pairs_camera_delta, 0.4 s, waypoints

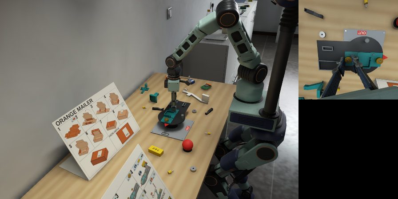R 140 43 1461, 5 86 50, -13 50 -85, 23. Base. Camera 865, -4 -86 -50

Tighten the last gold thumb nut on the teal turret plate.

position x=-2 y=-2 z=-1 rotation rx=+1.2 ry=+15.5 rz=+9.5 grip=-23 | base forward=+0 left=+0 turn_left=+0.0
